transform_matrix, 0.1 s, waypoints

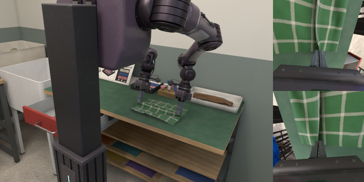R 462 -116 852, -34 -2 -94, 94 3 -34, 2. L 452 134 853, -33 -2 -94, -94 -4 33, 2. Base. Camera -527 -546 1404, 75 54 -38, 59 -81 2
right matrix: -0.037 0.941 -0.336 0.462 0.999 0.034 -0.016 -0.116 -0.003 -0.336 -0.942 0.852; gripper: 0.002
left matrix: 0.041 -0.942 -0.333 0.452 -0.999 -0.039 -0.015 0.134 0.002 0.333 -0.943 0.853; gripper: 0.002
base: 0.000 0.000 0.000

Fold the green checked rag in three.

right matrix: -0.038 0.946 -0.321 0.463 0.999 0.035 -0.016 -0.115 -0.004 -0.322 -0.947 0.850; gripper: 0.000
left matrix: 0.041 -0.941 -0.336 0.453 -0.999 -0.038 -0.016 0.134 0.002 0.337 -0.942 0.850; gripper: 0.000
